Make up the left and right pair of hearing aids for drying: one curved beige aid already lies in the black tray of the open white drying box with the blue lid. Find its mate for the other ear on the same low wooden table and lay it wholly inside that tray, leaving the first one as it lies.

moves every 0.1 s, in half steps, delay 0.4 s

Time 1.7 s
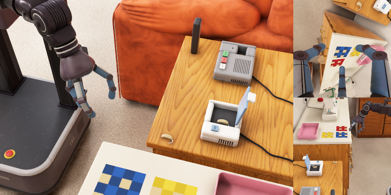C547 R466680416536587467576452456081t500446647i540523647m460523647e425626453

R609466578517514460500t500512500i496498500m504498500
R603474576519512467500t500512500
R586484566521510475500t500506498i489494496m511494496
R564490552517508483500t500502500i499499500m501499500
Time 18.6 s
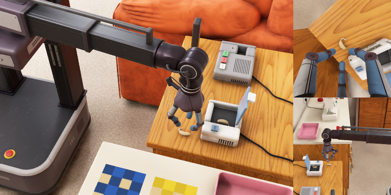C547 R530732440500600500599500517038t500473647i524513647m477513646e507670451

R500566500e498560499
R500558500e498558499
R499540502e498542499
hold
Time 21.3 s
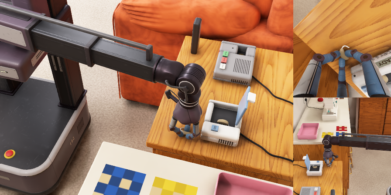C547 R529746440500600500599500517013t500486646i514509646m488506645e507685451

R500488500e500488500
R500470500e500470500
R500448500e500454500
R500434500e500444500
R500432500i492494496m506499498e500440500
R500438500e500440500
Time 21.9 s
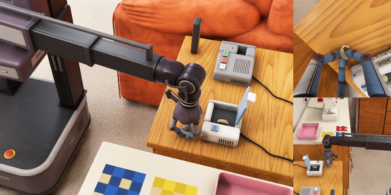C547 R529745440500600500599500517013t500487646i514509646m488506645e507684451

R500454500e500454500
hold
hold
hold
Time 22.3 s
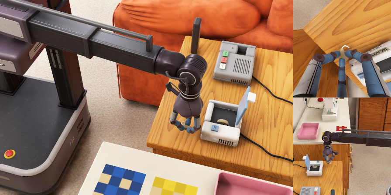C547 R529736440500600500599500517013t500487646i515509646m488507646e507676451

hold
R500500500499500494500
R499498502495500486500
R497496500489500477500i492493495m507499497
R496492502485502469500
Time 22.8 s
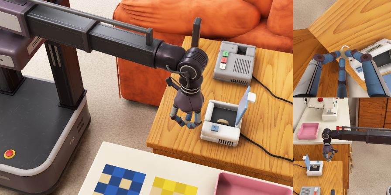C547 R529732440500600500599500517013t500487646i515509646m488507646e507670451

R499486504483502463500
R504480505482504457500
R508472509482504454500
R511466508482506454500
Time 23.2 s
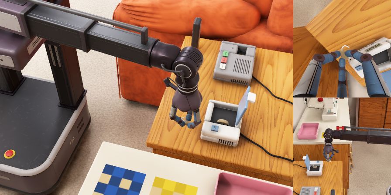C547 R530732440507600497598493517013t500487646i515509646m488507646e504670452

R517460510482506454500
R522454511484508454500m505499498
R529450514487508453500
R536444519490508453500
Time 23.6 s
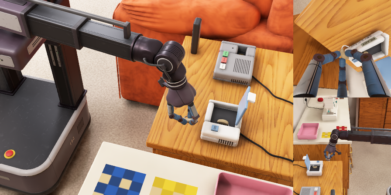C547 R531729441530595487595473516013t500487646i515508646m489507646e491670458

R548442523494510454500
R560442527499512454500
R581452532508516462500
R598470540519518471500
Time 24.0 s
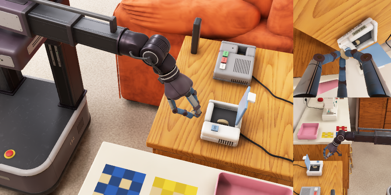C547 R535721442551583477586451516013t500487646i515508646m489507646e481670465

R602500540527518490500
R593528536531518508500i490494495
R574546527531514525500
R557554520527512535500
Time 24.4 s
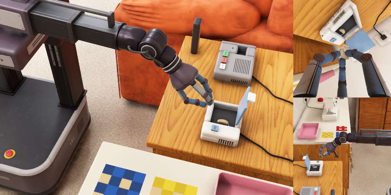C547 R546713446568569473573432510013t500487646i515508646m489507646e480670472

R542556514525510541500
R532554511522508544500
R522548507521506545500
R515542503520506544500
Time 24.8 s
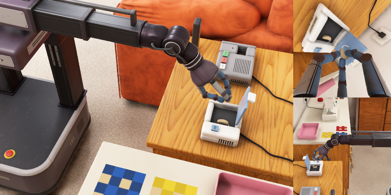C547 R560717452562575478575435492013t500487646i515509646m489507646e496670474

R509536502516504542500
R506528499513502539500
R503520500511502533500
R501512498508500523500
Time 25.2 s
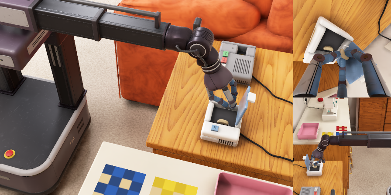C547 R565726454542590486588456481013t500487646i515509646m489507646e513670471

R500506500505500514500
hold
hold
hold
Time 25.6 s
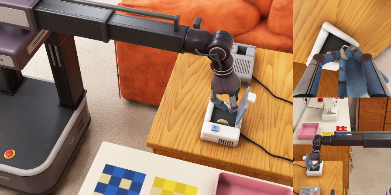C547 R565730454522597493594477477013t500487646i515509646m489507646e527670467

hold
R500510500e501510498
R500526500t501505498m504499498e501526498
R500540500e501542498
R500546500e501546498
R500536500e501536498
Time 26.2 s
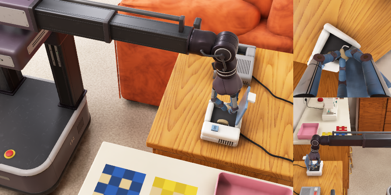C547 R565731454518598494595481477013t500487646i515509646m489507646e530670466

hold
hold
hold
hold
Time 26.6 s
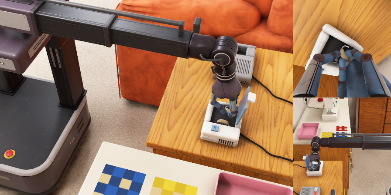C547 R565736454518598494595481477013t500487646i515509646m488507646e530675466

Rt500502499i495496498m503500499
Rt500501500i499500500m501500500
Rt500499500i501501500m499500500
R500500500t500498500i501501500m498501500
Rt500497500i502501500m498502500
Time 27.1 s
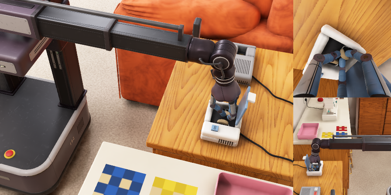C547 R565738454519598494595481477013t500487646i514509646m488507646e530678466

Ri503501500m498502500
Rt500498500
Ri504501500
Rt500498500i504502500
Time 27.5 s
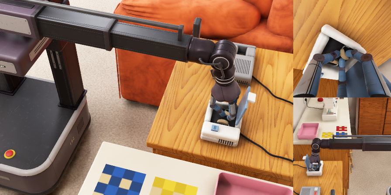C547 R565738454519598494595481477016t500486647i515510647m487507646e530678466

hold
Ri504502501
Rt500499500i505501502
Ri505501502
hold
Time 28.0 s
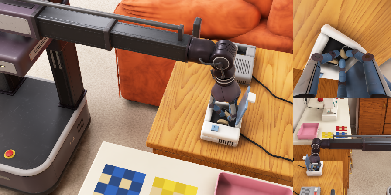C547 R565738454518598494595481477020t500483646i516511645m485509646e530678466

hold
R502494501t500501500i505501502
R502482501e502482501
R502464501i506501502e502464501
R500450500e502452501
R498450499t500498500i499499499e500450500
R498462499i495498499m499500500e500462500
hold
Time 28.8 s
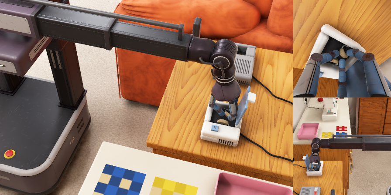C547 R565737454518598494595481477022t500483646i520512647m485509646e530677466

hold
hold
hold
R500498500499500494500
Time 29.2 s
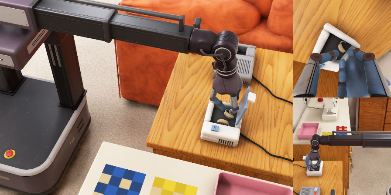C547 R565730454518598494595481477023t500482646i519511647m484509646e530670466

R499494502497500488500t500497500i502501500m497502500
R494488501492500477500
R488480503490500470500t500497500
R473474510487502463500t500493500i506503500m493504500
R457466515485502459500t500497500i503502500m497502500
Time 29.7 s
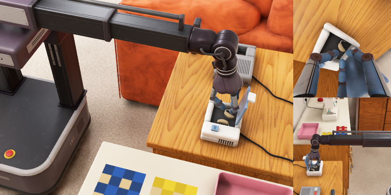C547 R565729454519598494595480477022t500481646i517510647m484509646e530669466

R437458521485500457500t500492500i507504500m493504500
R424452526486500455500t500497500i503502500m498501500
R417448528486500455500t500492500i507504500m493504500
R418444527485500457500t500498500i503501500m497501500
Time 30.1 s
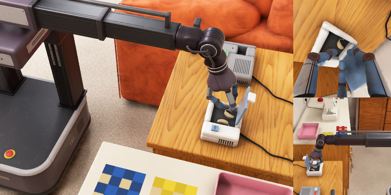C547 R563726455535593489590463478032t500475646i521512647m479512646e520669469

R431442523485500459500t500493500i507504500m493504500
R445444517486500462500t500497500i503501500m497501500
R467454511490500470500t500492500i507504500m493504500
R481466506494500478500t500489500i509506500m491506500
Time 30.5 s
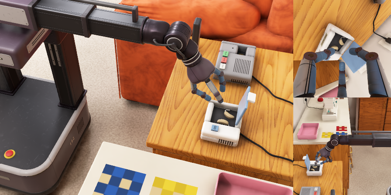C547 R552719459556581482579441482045t500469646i526515647m474515646e497669477

R493480502497500488500t500485500i513508500m487508500
Rt500483500i516509500m484509500
Rt500482500i517509500m483509500
R500498500t500482500i517510500m483510500
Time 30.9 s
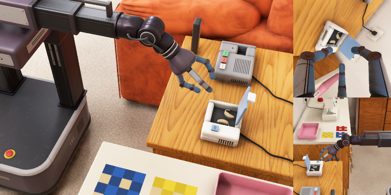C547 R544710461571567476565426487058t500463646i532518647m468518646e478669483

hold
Rt500493500
hold
hold
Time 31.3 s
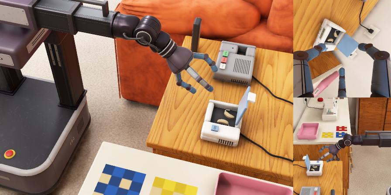C547 R544708461573563476563423487099t500442647i550528647m450529647e475669484

hold
hold
hold
hold
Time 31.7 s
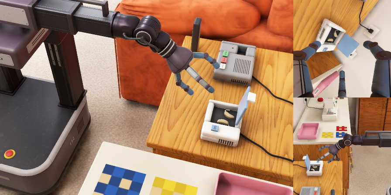C547 R544708461573563476562423487119t500432647i559534647m441534647e475669484

hold
hold
hold
hold
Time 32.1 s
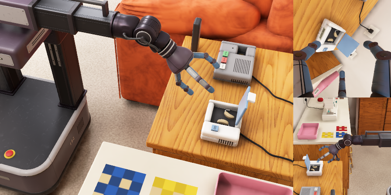C547 R544708461573563476562423487119t500432647i559534647m441534647e475669484

hold
hold
hold
hold
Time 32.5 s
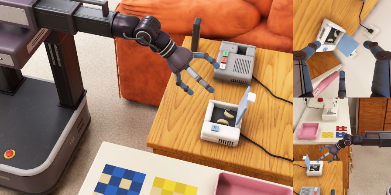C547 R544708461573563476562423487119t500432647i559534647m441534647e475669484

done
